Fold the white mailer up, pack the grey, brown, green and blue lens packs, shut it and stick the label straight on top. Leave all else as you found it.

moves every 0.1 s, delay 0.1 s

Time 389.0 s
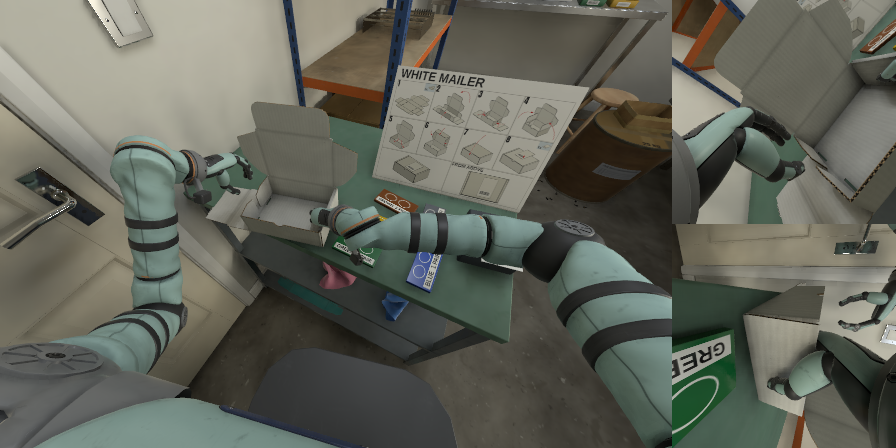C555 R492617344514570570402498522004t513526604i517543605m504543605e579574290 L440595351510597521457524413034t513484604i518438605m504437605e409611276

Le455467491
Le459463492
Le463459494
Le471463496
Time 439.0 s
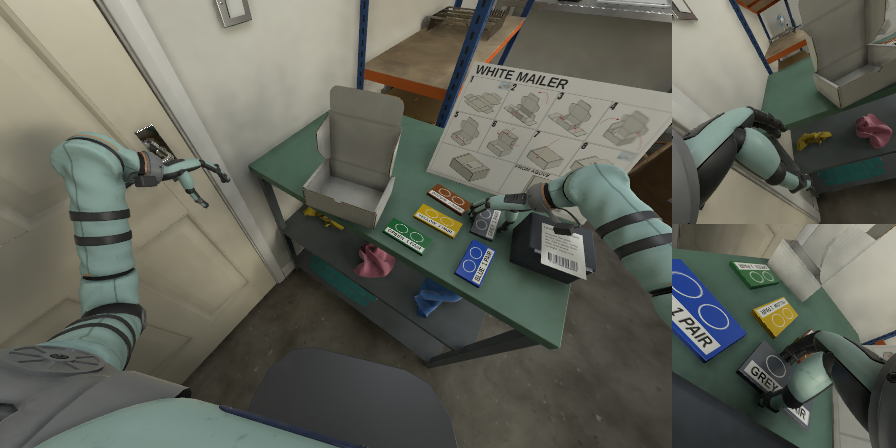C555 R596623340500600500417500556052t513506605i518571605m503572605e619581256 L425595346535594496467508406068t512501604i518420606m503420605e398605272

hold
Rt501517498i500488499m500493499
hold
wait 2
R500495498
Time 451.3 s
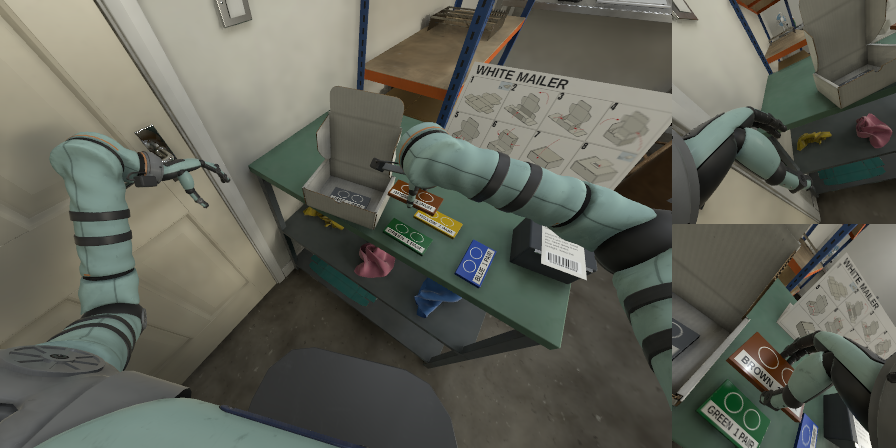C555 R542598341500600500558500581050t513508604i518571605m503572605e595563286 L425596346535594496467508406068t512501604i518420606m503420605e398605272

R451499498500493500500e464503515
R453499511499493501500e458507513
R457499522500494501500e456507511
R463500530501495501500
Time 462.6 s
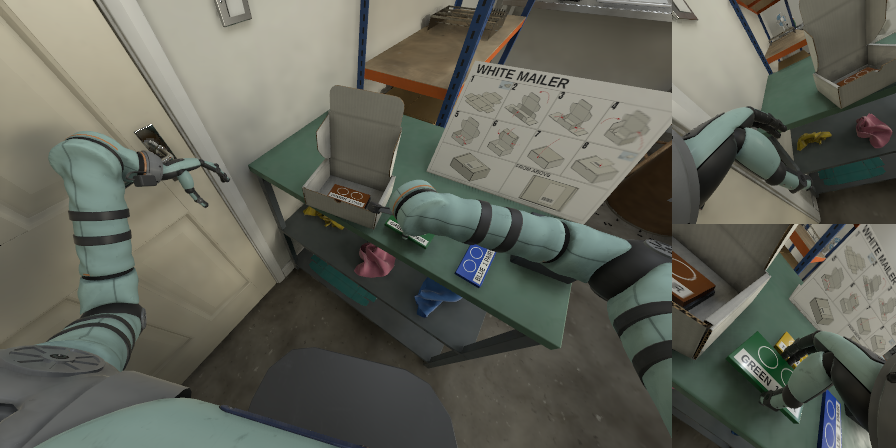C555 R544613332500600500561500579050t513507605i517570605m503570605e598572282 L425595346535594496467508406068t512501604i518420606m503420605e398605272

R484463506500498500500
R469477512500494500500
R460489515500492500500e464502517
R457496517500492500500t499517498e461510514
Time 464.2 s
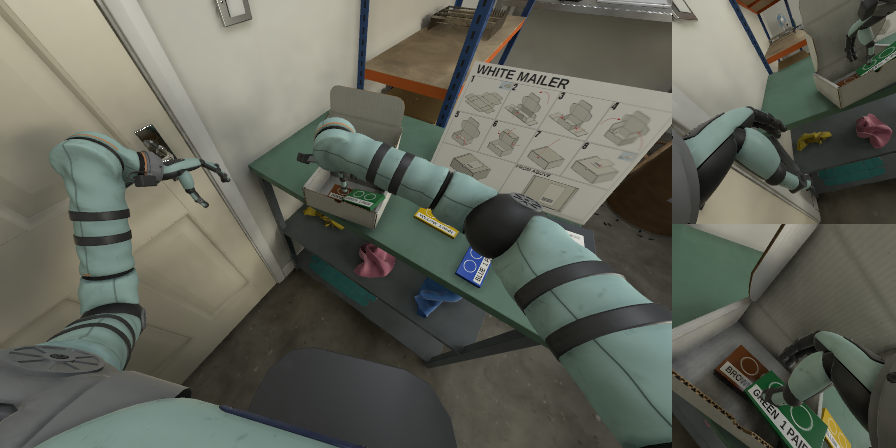C555 R506606362500600500544500590043t513512605i518567605m503567605e556565295 L425595346535594496467508406068t512501604i518420606m503420605e398605272

R503500496499506495500t500497500i500502500m500503500
R505501493498513491500t500491500i500508500m500508500
R505501491498515489500t500487500i500512500m500512500
R505501491498515489500
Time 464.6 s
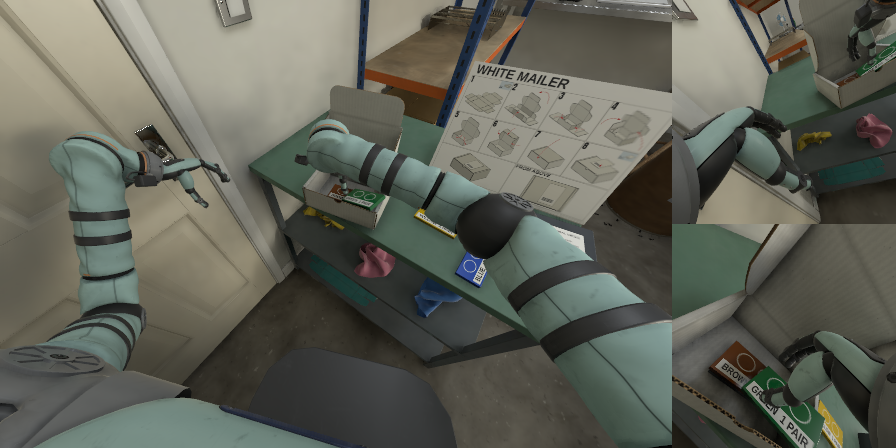C555 R507606361507600498553498585049t513509605i518570606m503570605e551565295 L425595346535594496467508406068t512501604i518420606m503420605e398605272

R506501491498515489500e470490497
R506502492498514490500e469486496
R505503494499509494500e479492496
R504506496e493499499
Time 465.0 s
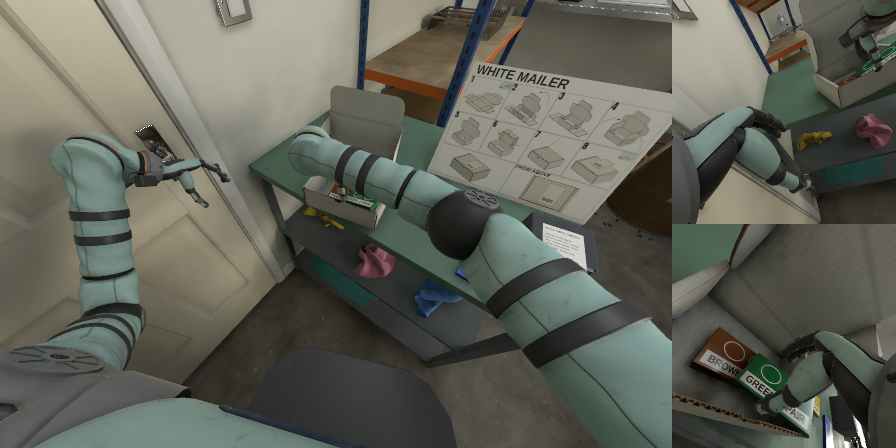C555 R510608358522597491570491571068t512498605i518579606m503579605e540561293 L425595346535594496467508406068t512501604i518420606m503420605e398605272

R504508497e498501501
R504507497e500501501
R503507497500500500500e499501499
R503507497e498502499
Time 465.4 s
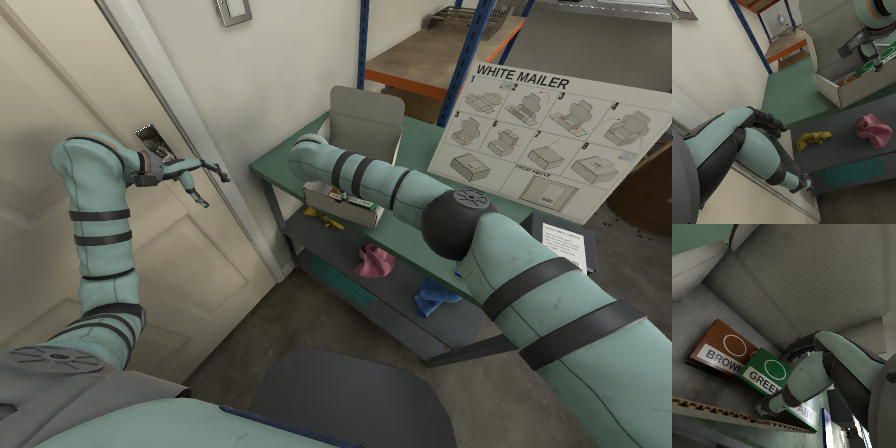C555 R511612357523597490571490569069t512498605i518579606m503580605e539561293 L425595346535594496467508406068t512501604i518420606m503420605e398605272

Re498501499
hold
R501499498
hold
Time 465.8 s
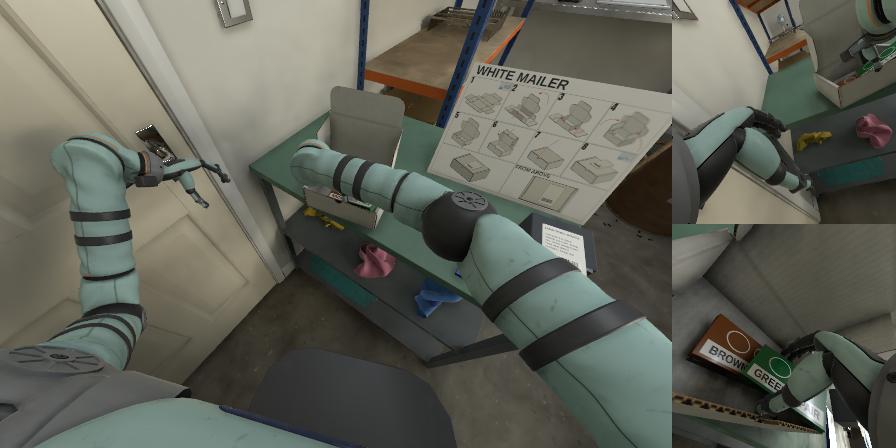C555 R512614357523597490571490569069t512498605i518579606m503580605e539561293 L425596346535594496467508406068t512501604i518420606m503420605e399605272

Rt500501500i500498500m500497500
Rt500507500i500492500m500492500
Rt500510500i500489500m500488500
Rt500510500i500491500m500495500
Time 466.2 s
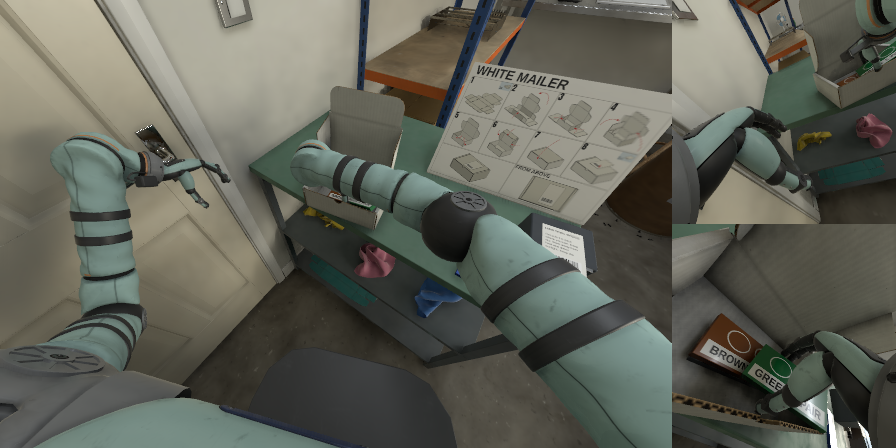C555 R512614357523597490571490569064t513500605i518577606m503577605e539562293 L425596346535594496467508406068t512501604i518420606m503420605e399605272

Rt500507500i500496500m500495500
Rt500501500i500499500m500499500
Rt500507500i500495500m500496500
Rt501514499i499491499m500495499
Rt501516499i499490499m500494499
Rt501517499i500489499m500493499
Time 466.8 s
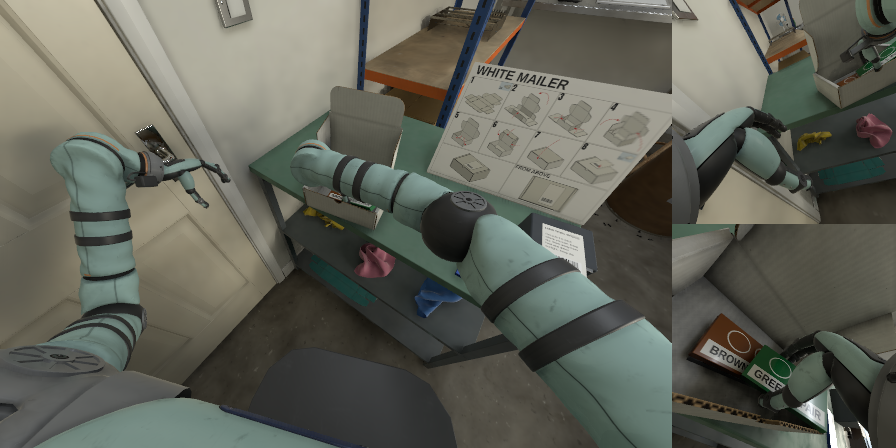C555 R512614357523597490571490569052t513506605i518570606m503570606e539562293 L425596346535594496467508406068t512501604i518420606m503420605e399605272

Ri500489499m500493499
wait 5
R501497498
R501494498
R501492499500499500500e501493501
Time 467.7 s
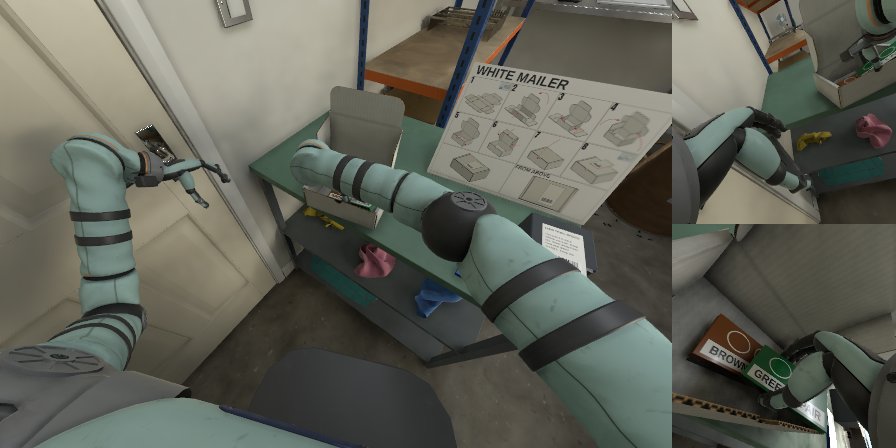C555 R512614357523597490571490569051t513506605i518569605m503570605e539562293 L425596346535594496467508406068t512501604i518420606m503420605e399605272

R498493502500495502500e502490503
R494495505500491504500e503490503
R492497506500489505500e503491502
R491498507500488506500e504495502
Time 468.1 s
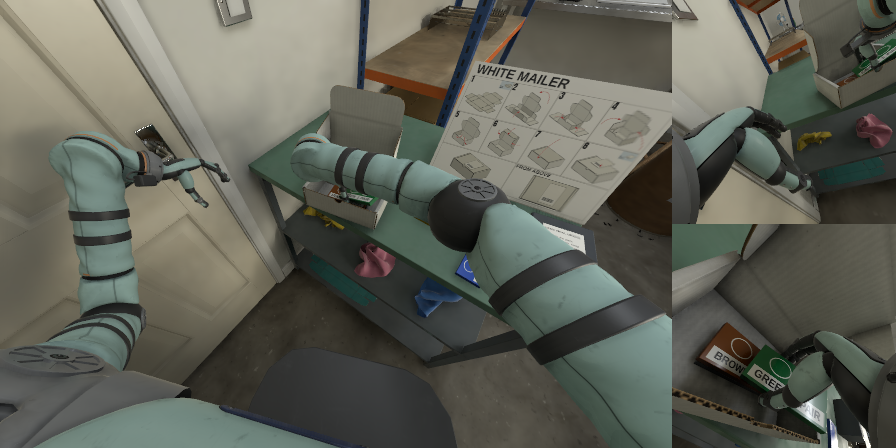C555 R509612359521598492565492576051t513506605i518569605m503569605e540557294 L425595346535594496467508406068t512501604i518420606m503420605e398605272

R491498508500488506500e504498501
R492500507500488507500
R492500507501489509500
R493501506503491511500
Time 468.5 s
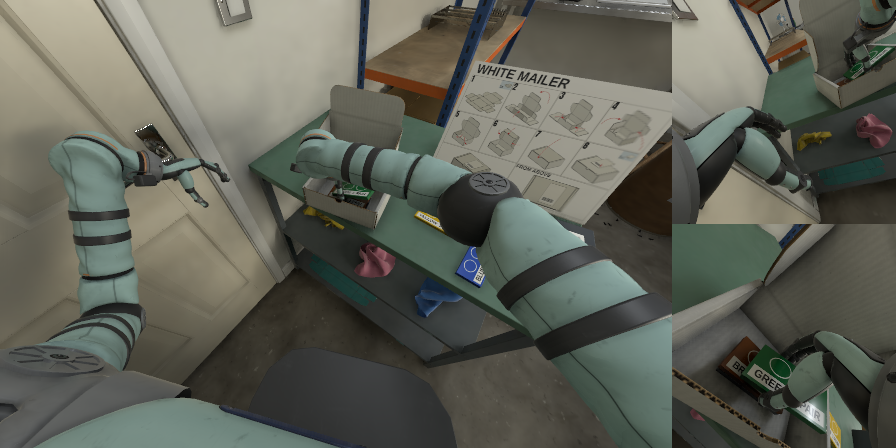C555 R505612363512599495550498587050t513506605i518569605m503569605e543556295 L425595346535594496467508406068t512501604i518420606m503420605e398605272

R497503503506495513500
R499504501507498515500
R500504500507499516500
R501504499507500515500t500517498
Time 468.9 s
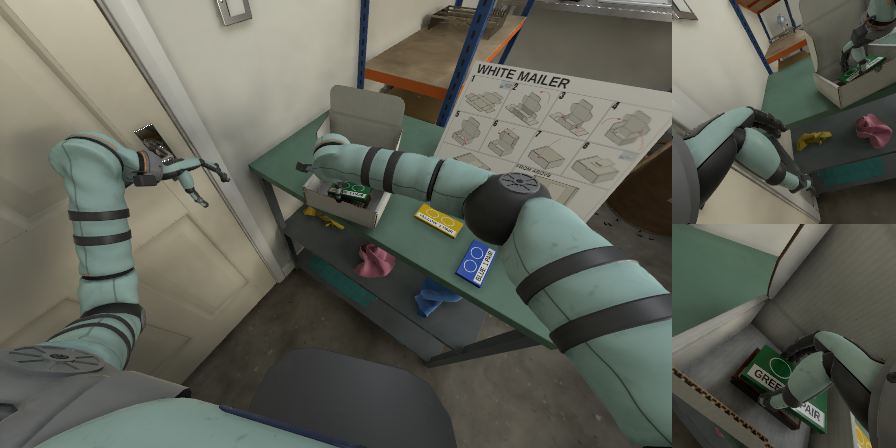C555 R502614365492600504544500590050t513506605i518569605m503569605e553557296 L425595346535594496467508406068t512501604i518420606m503421605e398605272

R501505499505500510500
R501505499503500505500
R500503499
R501500499500500501500
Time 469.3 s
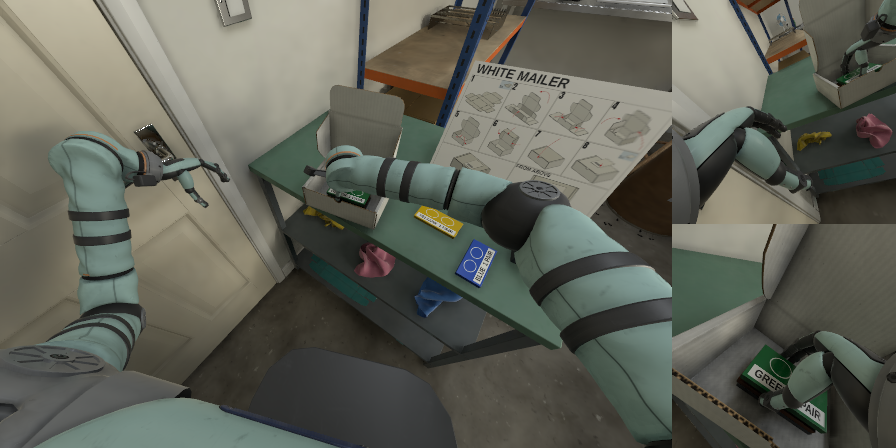C555 R502617365480597510544500590050t512506605i518569605m503569605e560561296 L425595346535594496467508406068t512501604i518420606m503420605e398605272

hold
hold
Rt500513499i500492499m501495499
Rt500504500i500497500m500498500
Rt500499500i500501500m500501500
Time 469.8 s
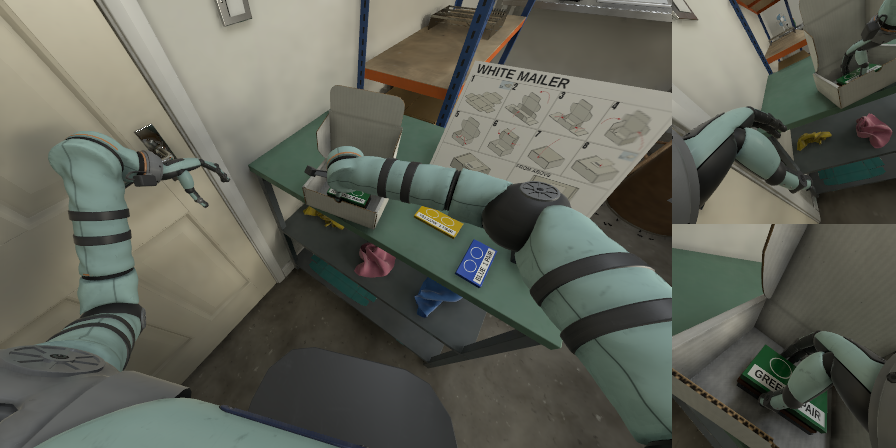C555 R502617366479597510544500590051t512506605i518569605m503569605e561561296 L425595346535594496467508406068t512501604i518420606m503420605e398605272

Rt500499500i500502500m500502500
Rt500499500i500502500m500502500
Rt500498500i500502500m500503500
Rt500495500i500507500m500506500
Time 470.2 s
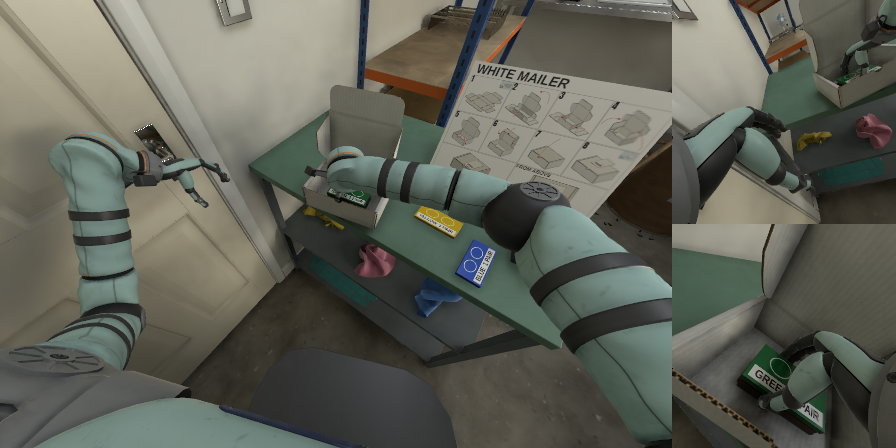C555 R502617366479597510544500590055t512504604i518571605m503571605e561561296 L425595346535594496467508406068t512501604i518420606m503420605e398605272

Rt500494500i500508500m500508500
Rt500497500
hold
hold
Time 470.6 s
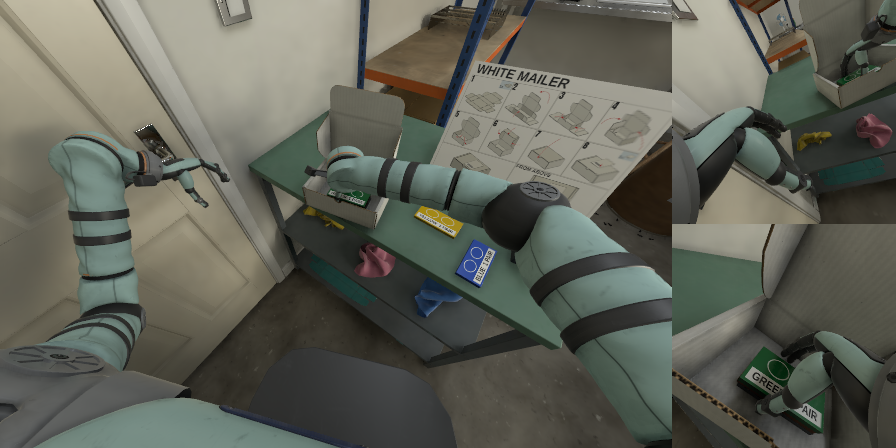C555 R502617366479597510544500590068t512498604i518579605m503579606e561561296 L425595346535594496467508406068t512501604i518420606m503420605e398605272

hold
R501495498500500499500
R504478494497500493500
R507460489494500488500e493471504
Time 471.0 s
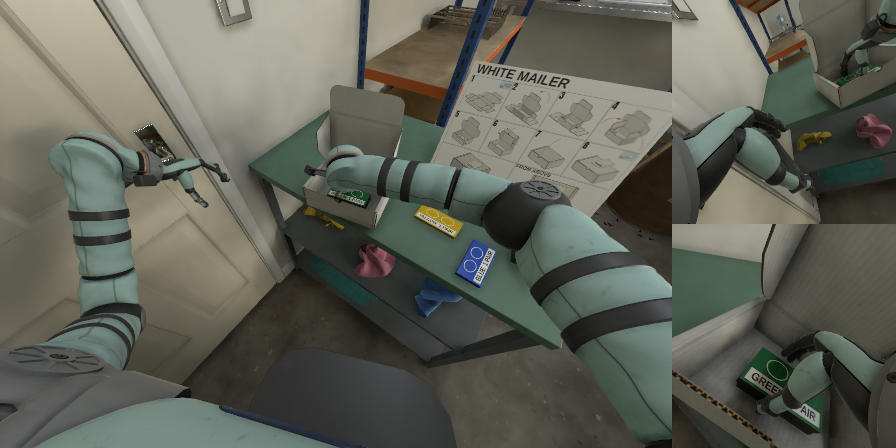C555 R502615365481598509544500590068t512499604i518579605m503580605e561560296 L425595346535594496467508406068t512501604i518420606m503421605e398605272

R510455482493499487500
R514460475494497488500
R521472467496494492500
R526484461498491497500
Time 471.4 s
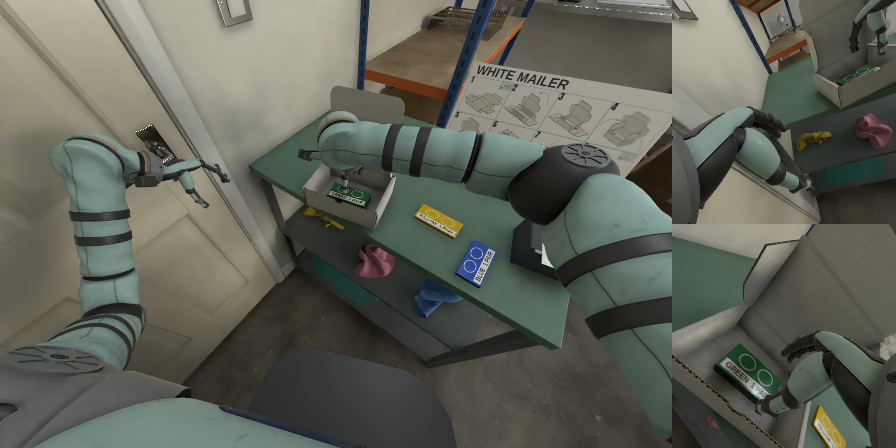C555 R508599356498600501541499591068t512499604i518579605m503580605e563548297 L425596346535594496467508406068t512501604i518420606m503420605e399605272

R531493460499487499500
R536498463499483499500
R541502469498480500500
R543505474498478500500
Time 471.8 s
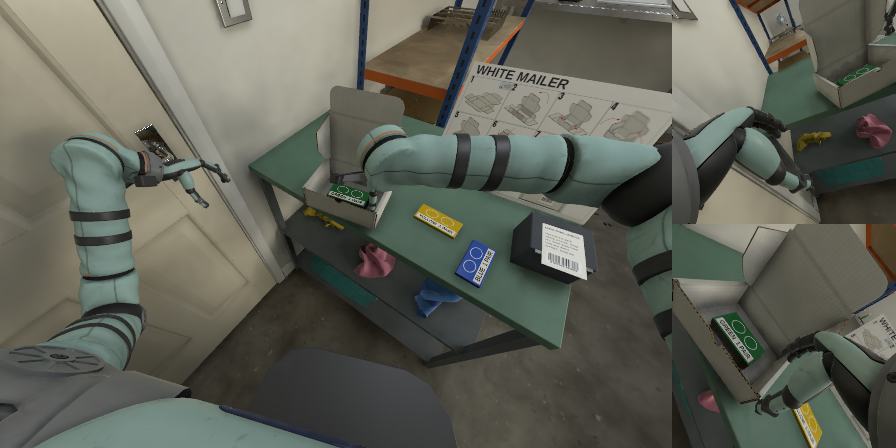C555 R522596341500600501519499598068t512499604i518579605m503580605e585545293 L425595346535594496467508406068t512501604i518420606m503420605e398605272

R545507475499476499500
R545507476499476500500
R545507476499476500500
R546507476500476500500
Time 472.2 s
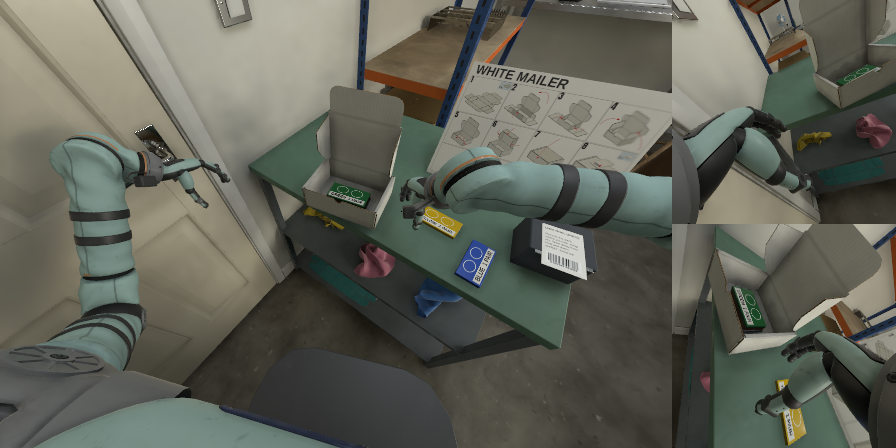C555 R541600330500600500484500599068t512499604i518579605m503580605e610550277 L425595346535594496467508406068t512501604i518420606m503420605e398605272

R545507477500476500500
R545507477499475500500
R545508477499475500500
R545508477499476500500
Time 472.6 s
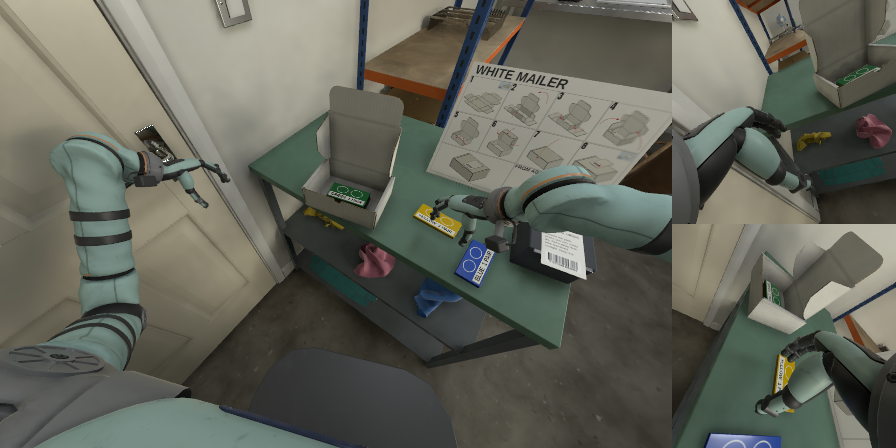C555 R561603321500600500448500586068t512499604i518579605m503580605e627549255 L425595346535594496467508406068t512501604i518420606m503420605e398605272

R546507477499477500500
R542506479500478500500
R525503487500486501500
R508500495
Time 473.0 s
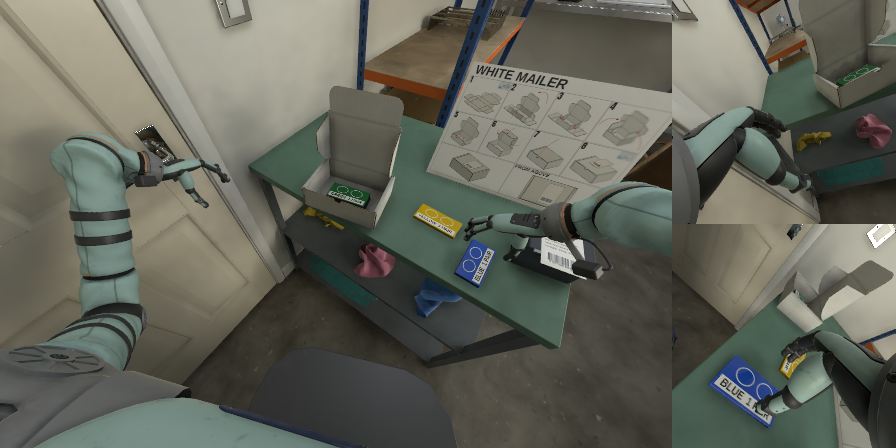C555 R579607312500600500423500564068t512499604i518579605m503580605e633545238 L425595346535594496467508406068t512501604i518420606m503420605e398605273

hold
hold
R500498499
hold
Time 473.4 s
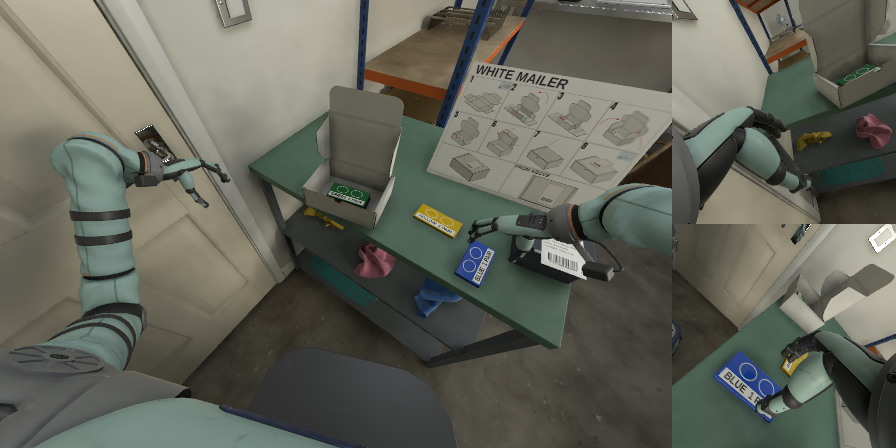C555 R580607312500600500422500563068t512499604i518579605m503580605e633544237 L425595346535594496467508406068t512501604i518420606m503420605e398605272

R501507499t500498500i500502500m500502500
R500523499
R500530499
R501525499
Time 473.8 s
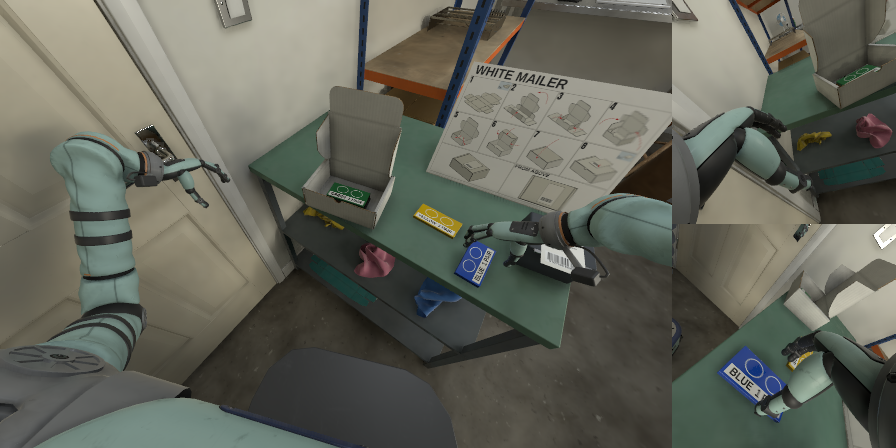C555 R580614312500600499422500563072t512497604i518581605m503581605e633547238 L425595346535594496467508406068t512501604i518420606m503420605e398605273

R500519499
R500516499
R500511498
R499504499
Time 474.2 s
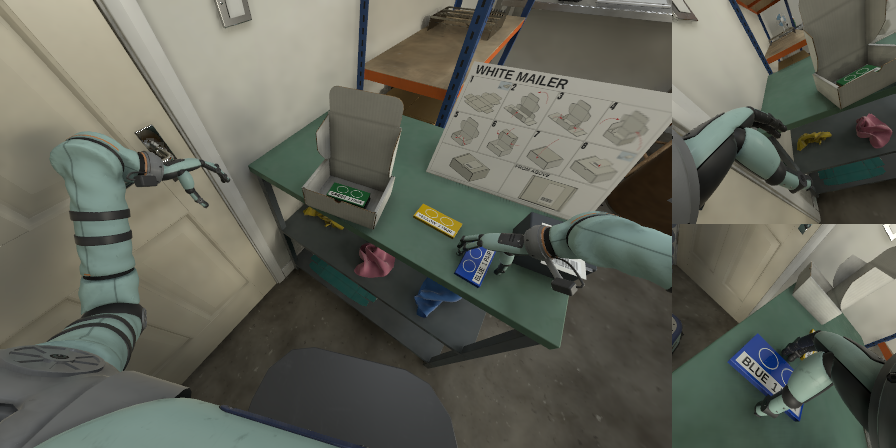C555 R580623312500600499422500563072t512497604i518581605m503582605e633553239 L425595346535594496467508406068t512501604i518420606m503420605e398605272

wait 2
Rt500503500i500498500m500497500
Rt500508500i500492500m500492500
R500499499t500512500i500488500m500488500
Rt500511500i500489500m500488500
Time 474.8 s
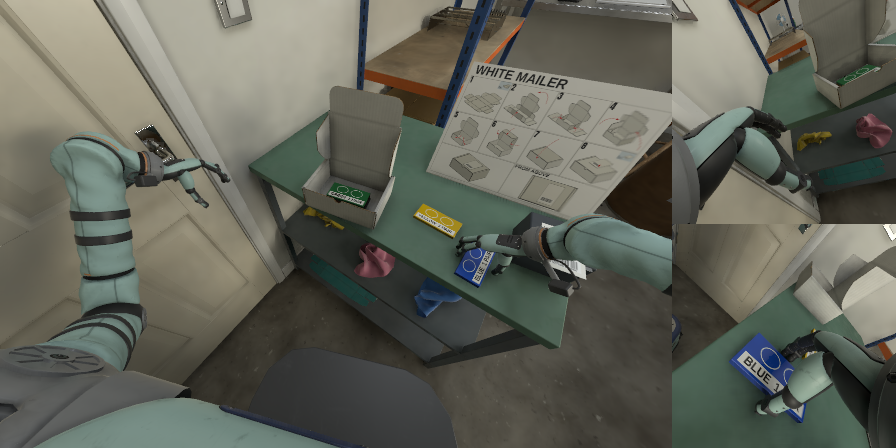C555 R580623312499600500422500563067t512500605i518579605m503580605e633553239 L425595346535594496467508406068t512501604i518420606m503420605e398605272

Rt500504500i500498500m500498500
Rt501510500i500496500m500499500
Rt501516499i499492500m500497500
Rt501516499i499490500
R500499499t501517498i499488499m500493499
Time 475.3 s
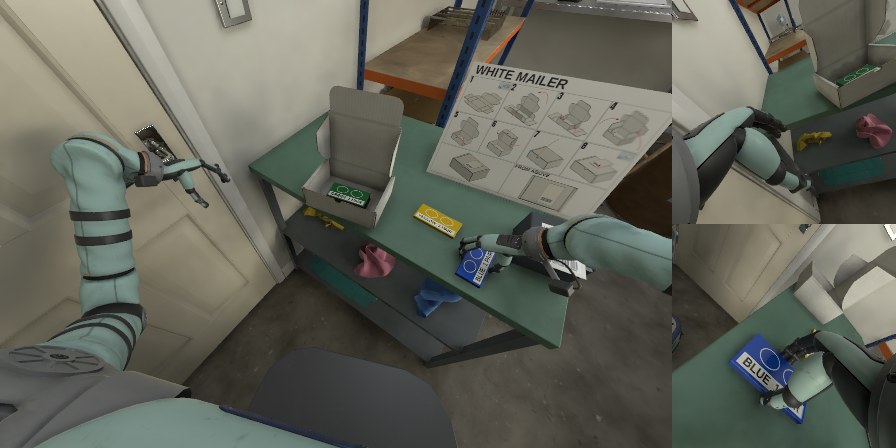C555 R580623312500600500422500563051t513508605i518572606m503573605e633553239 L425595346535594496467508406068t512501604i518420606m503420605e398605273

hold
Ri500488499
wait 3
R500496499
R500480499e501486499
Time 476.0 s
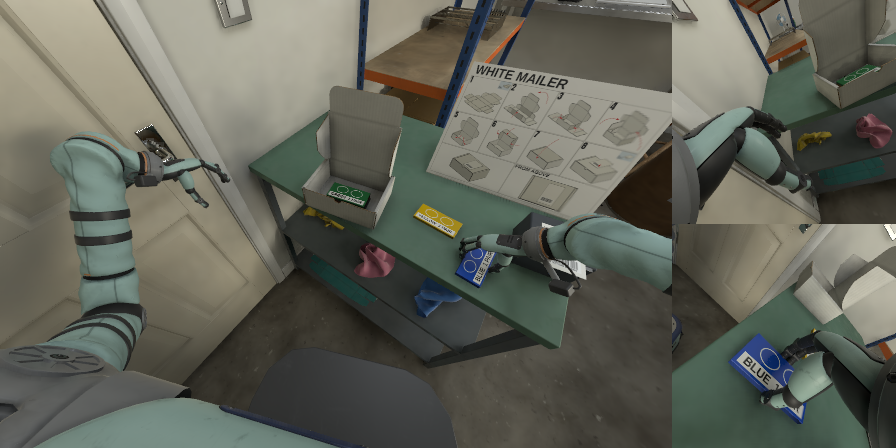C555 R580623312500600500422500563050t513508605i518571606m503572605e633553239 L425595346535594496467508406068t512501604i518420606m503420605e398605272

R500463499
R497456500500501500500
R493457503500503500500
R481464509500510500500
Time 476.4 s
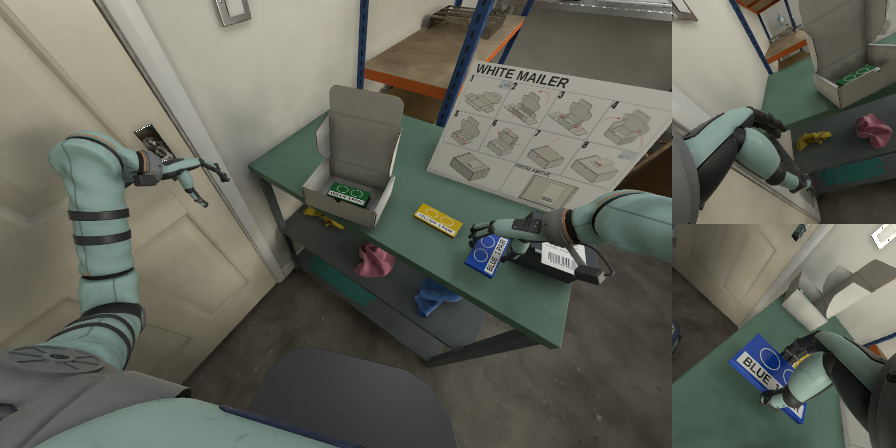C555 R579607312500600500423500564050t513508605i518571606m503572605e633545237 L425595346535594496467508406068t512501604i518420606m503420605e398605272

R469473514500517500500
R460484518500521500500t500516498
R455493521500524500500
R454497522500525500500
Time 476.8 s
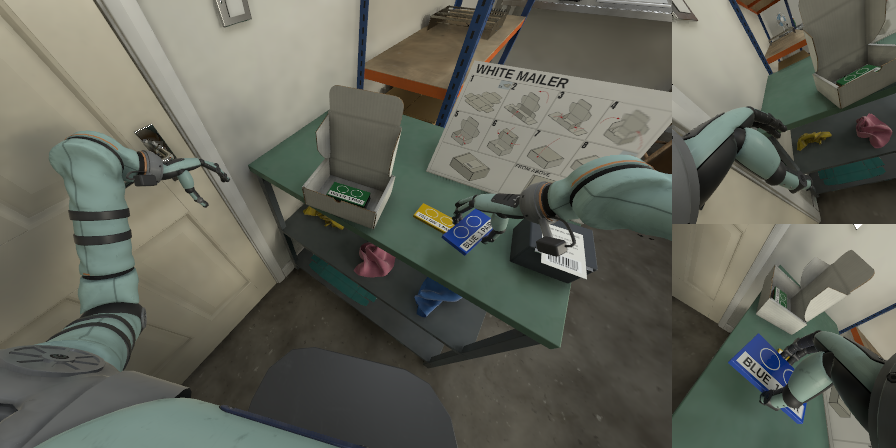C555 R565598319501600499443501582050t513508605i518571606m503572605e630542246 L425595346535594496467508406068t512501604i518420606m503420605e398605273

R454498522501525501500
R453498522501525501500
R453498521501525500500
R453498521501525499500
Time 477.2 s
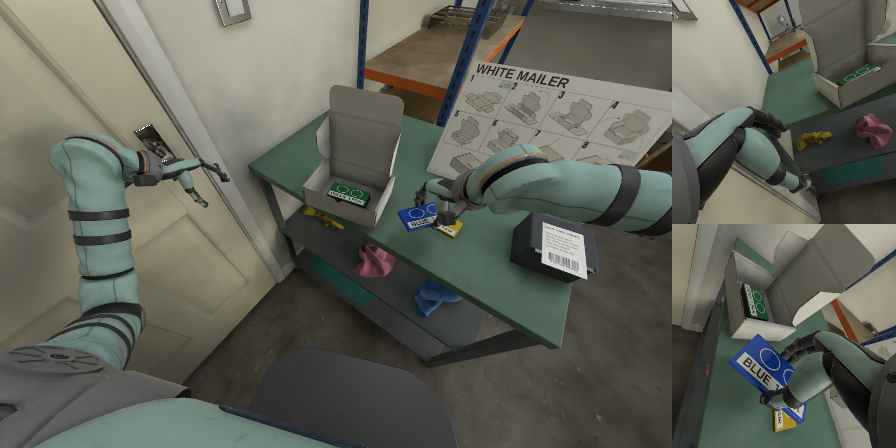C555 R544597329499600499478501598050t512508604i518571606m503572605e618545269 L425595346535594496467508406068t512501604i518420606m503420605e398605272

R453499521501525500500
R454499522501524500500
R456499523500523500500
R460499528500521500500
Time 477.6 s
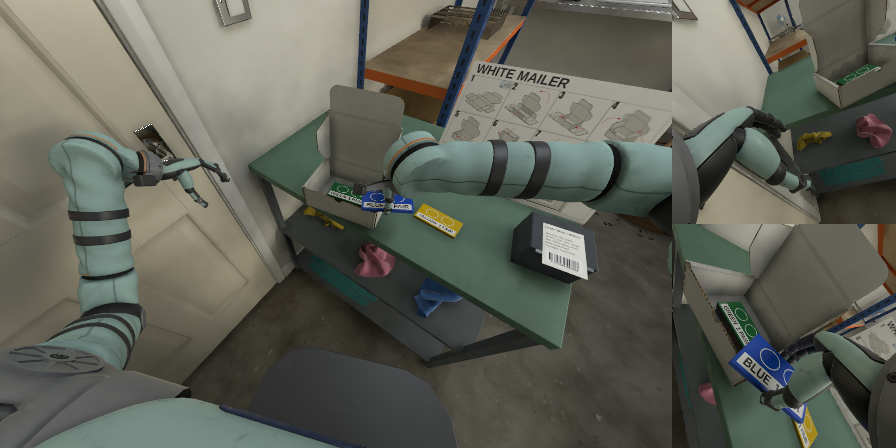C555 R524597340500600500516500599050t512508604i518571606m503572605e594544289 L425595346535594496467508406068t512501604i518420606m503420605e398605272

R464501533501518500500
R469504537501514500500
R476510539501510500500
R487524530501506500500
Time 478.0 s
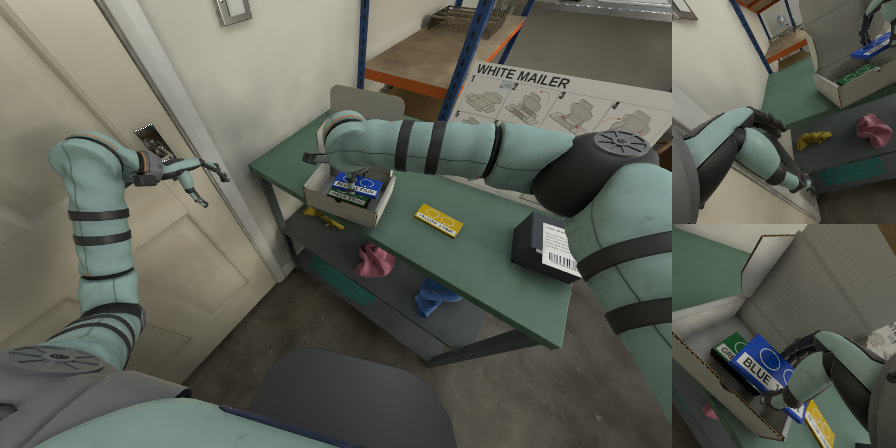C555 R509599355500600499540500592050t512508604i518571606m503572605e568544297 L425595346535594496467508406068t512501604i518420606m503420605e398605272

R496537518
R501534508501501501500
R502523502
R501512499
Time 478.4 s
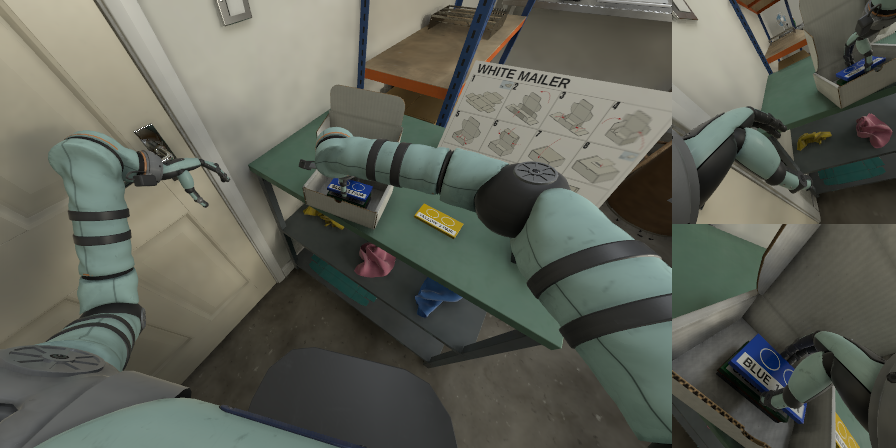C555 R506612363500600500544500590050t512508604i518571606m503572605e555554297 L425595346535594496467508406068t512501604i518420606m503420605e398605272

hold
hold
hold
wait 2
Rt500508500i500494500m500497500 L510498502503506500500t500494500i500504500m500505500
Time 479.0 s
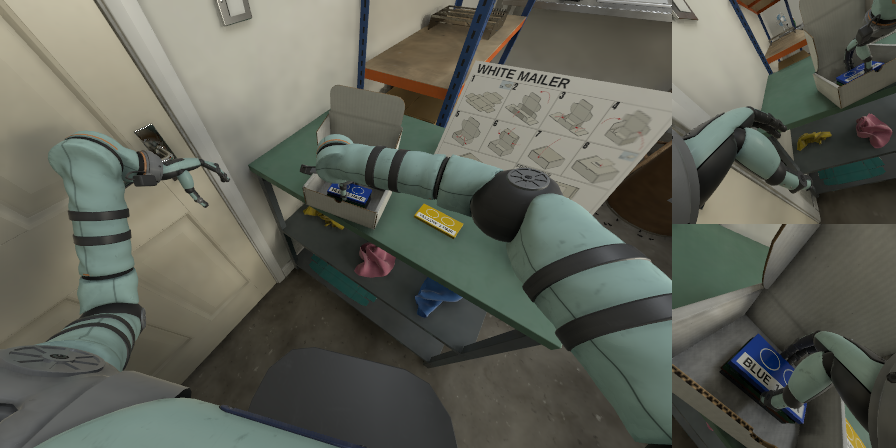C555 R506614363500600500544500590050t512508604i518571606m503572605e555556297 L425595346535594496467508406068t512501604i518420606m503420605e398605272

Rt501500500i500499500m500499500 L518499505506512499500t500488500i500509500m500511500
Rt500499500i500501500m500501500 L521499506507513498500t500487500i500510500m500512500
R501495498t500499500i500502500m500502500 L521499506506513499500t500495500i500510500m500505500
R500477496t500499500i500503500m500503500 L521499505506513499500t500496500i500503500m500505500e518504513
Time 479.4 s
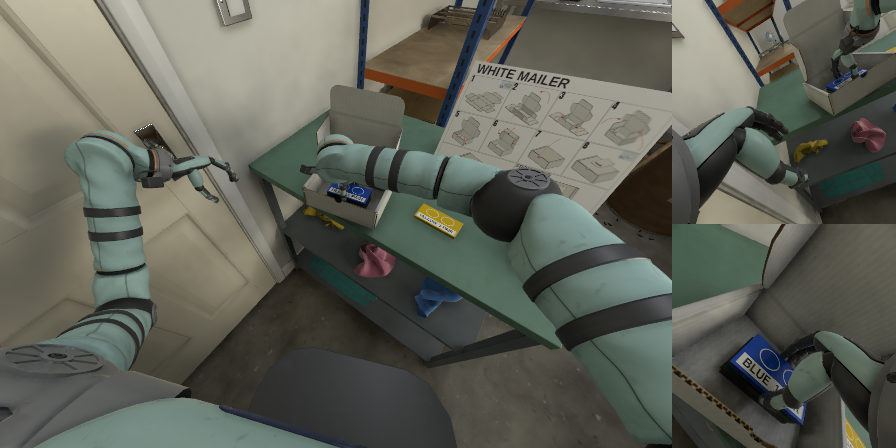C555 R506614363500600500544500590053t512506605i518572606m503572605e555556297 L431595348536593498455515412050t512492604i518428606m503430606e402606275

R499458493t500498500i500503500m500503500 L521499505507514498500i500504500
R500450492501498499500t500492500i500508500m500508500e507471501 L521499506507514499500i500501500m500502500
R502449493503497498500t500487500i500511500m500513500e508469500 L520499506507513499500t501494499i499504499m500502499
R504449494505496498500t500486498i500510499m500513500 L520500505507513499500t500499500i500501500m500501500
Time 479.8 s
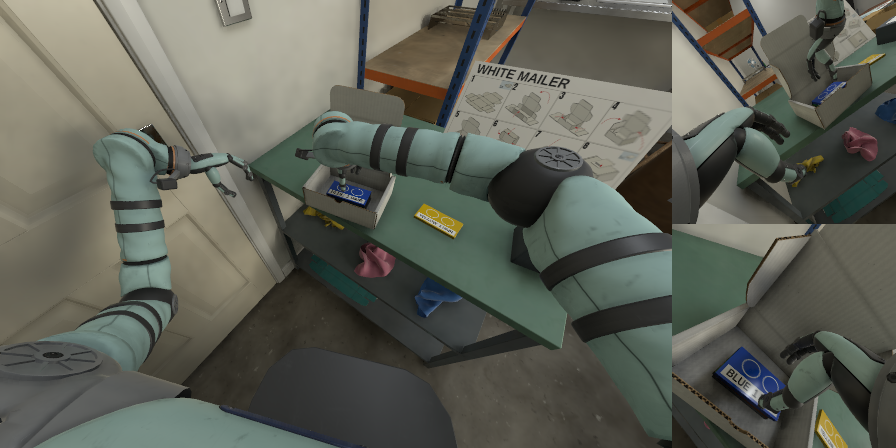C555 R506600361500600501543499590061t512503605i518576606m503577605e558547297 L440596351537593499437524426042t513488604i518433606m503434606e409608280

R506450494506495498500i500508499 L521500506506513499500i500501500
R507450494506495497500 L521499506506513498500
R507450495506495497500 L520499506507513498500
R508451499506495498500t501499500 L520499506507513499500e517497513
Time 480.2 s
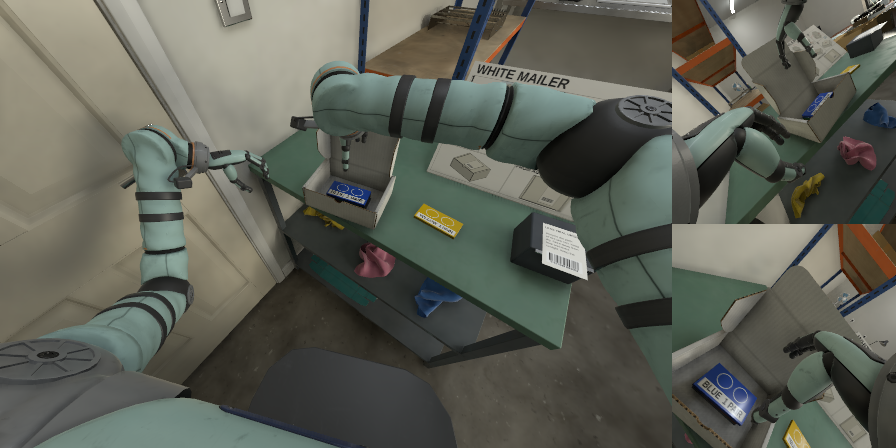C555 R508577360504599511536489593081t512490603i518588604m503589605e564534296 L449597355539592500424532443040t513487604i518434606m504435605e415607285

R511453505505495498500 L520499506507513499500e518496514
R515462518503497498500 L521499506506513499500e516495514
R519472531 L521500506506513499500e515494514
R521479538 L520500506507513499500e515493513
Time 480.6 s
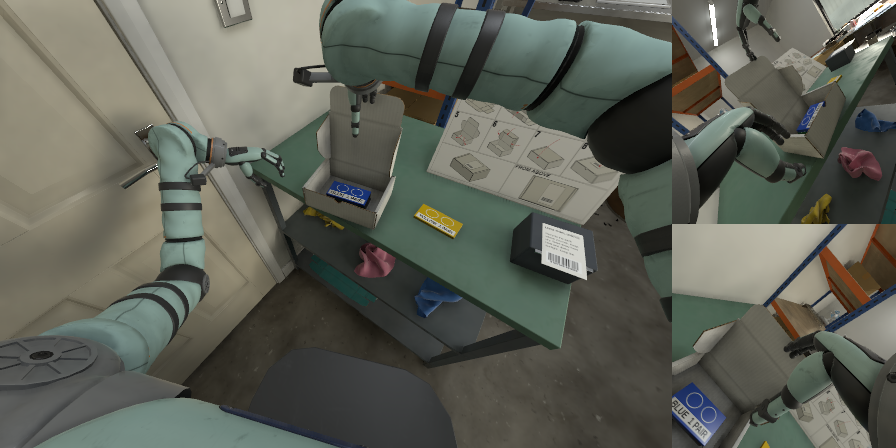C555 R512558364506598518529481594081t513489603i518589604m503589605e567526295 L458597358541591501415538463040t513487604i518434606m504435605e422606291

R522485540500499501500 L520499506507513499500e515492513
R521496538499499501500 L520499505507513499500e515491514
R518509533499500501500 L520501505506513499500e515492513
R511527518499501501500 L515508504505510499500e514496508
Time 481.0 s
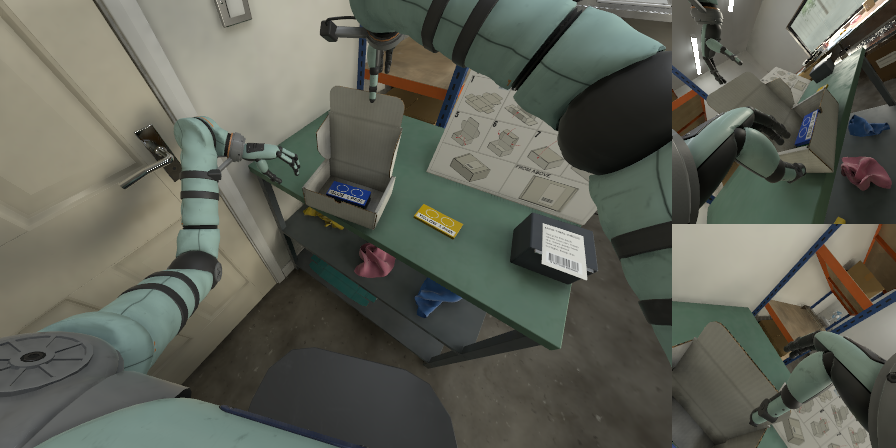C555 R521552381505599515528484595081t513489603i518589604m503589605e559527295 L467598361543590502411542486040t513487604i518434606m504435605e428603296

R505539504499500500500 L508515502503505499500
R502526498500500500500 L505510499501502500500
R501508497
hold
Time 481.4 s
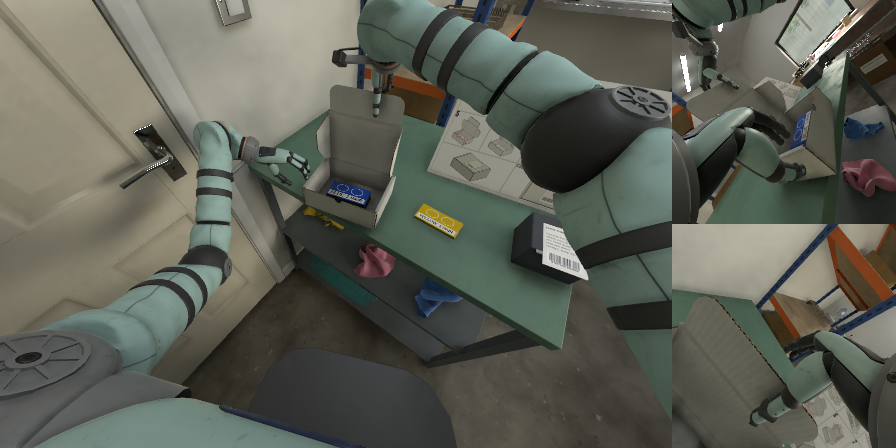C555 R524565386504599513529486595081t513489603i518589604m503589605e558534296 L471603363544590501410544497040t513487604i518434606m504435605e432602297

hold
hold
hold
hold
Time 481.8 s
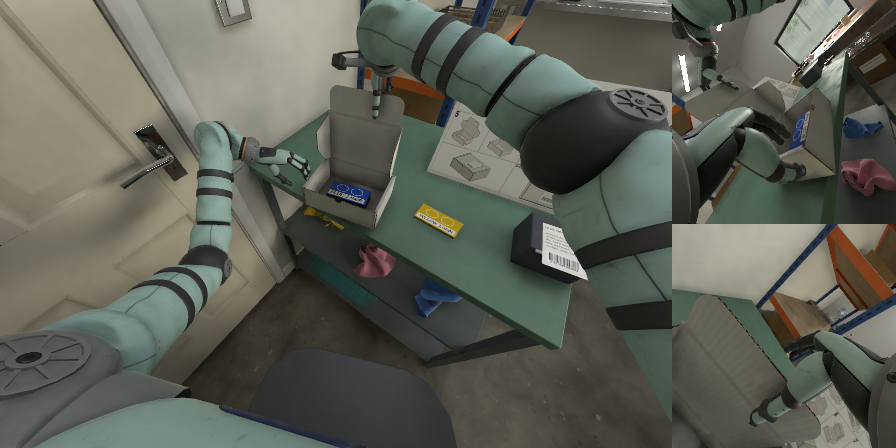C555 R524565386504599514529486595081t513489603i518589604m503589605e558534296 L471603363544590501410544497040t513487604i518434606m504435605e432602298

hold
hold
L500498499
R501499498
hold
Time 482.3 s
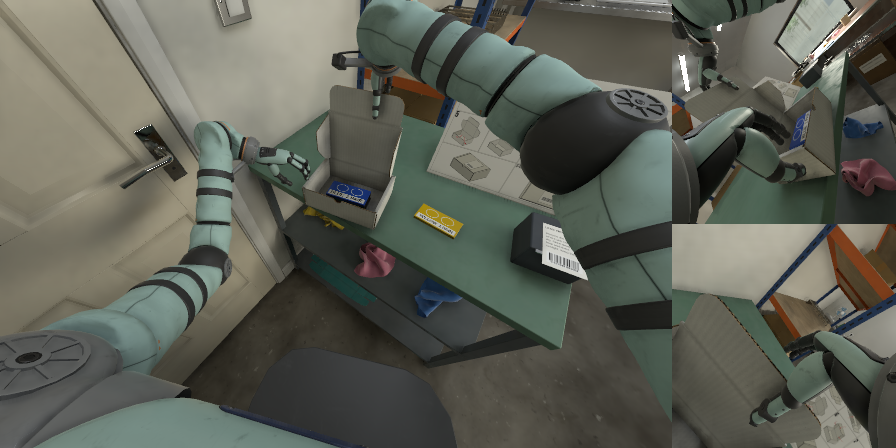C555 R524565386504599514529486595081t513489603i518589604m503589605e558534296 L471603363544590501410544497040t513487604i518434606m504435605e432602298

hold
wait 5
R501499498
R501505498 L501502499
R501512498502500500500 L500507499
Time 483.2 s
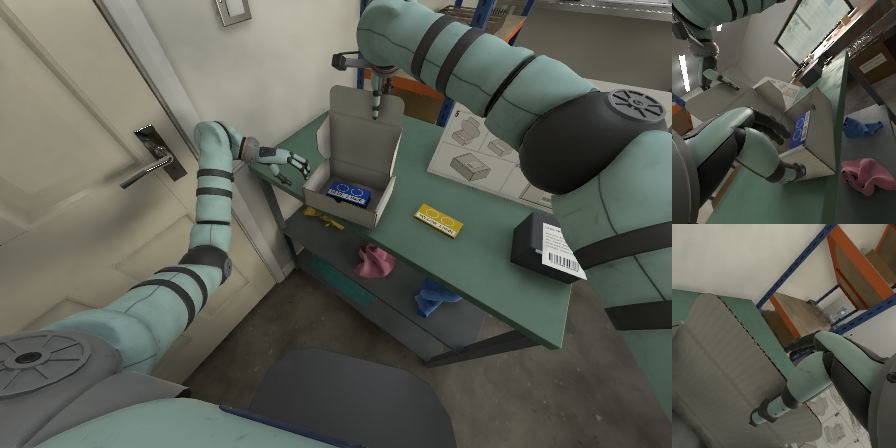C555 R524566387504599514529486595081t513489603i518589604m503589605e557534296 L471603363544590501410544497040t513487604i518434606m504435605e432602298

R502514498503500499500 L500509499
R502515498503500499500 L501509499
R501515499 L501509499
R500513498503500499500 L500508498
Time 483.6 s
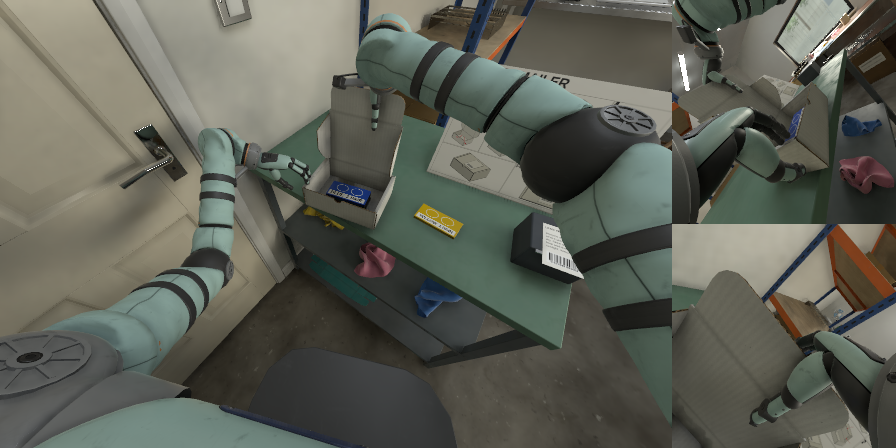C555 R524573387505598517529482594081t513489603i518589604m503589605e560538297 L471608363544590501410544497040t513487604i518434606m504435605e433603297

R497505494511500496500t500501500 L500507498
R495497490519500494500e518498499
R494496488522500493500
R494498489522500493500 Lm501504501
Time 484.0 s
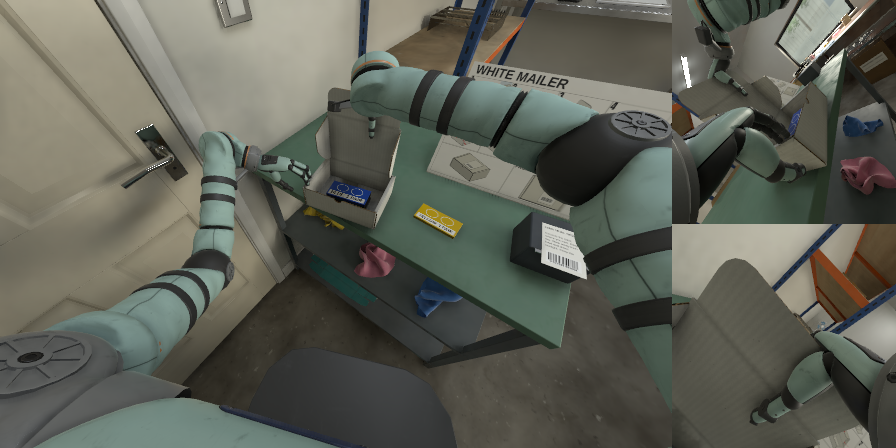C555 R522574385512592537527461588081t513490603i518589604m503589605e565539297 L471608364545589502411545497042t513487604i518434606m503432605e433604297

R494501489518500495500 Li500501499
R494506488514500496500t499500500 Lm501505501
R495511490510500497500 Lm501506501
R497516493507500498500 L502505500499501502500i500501500
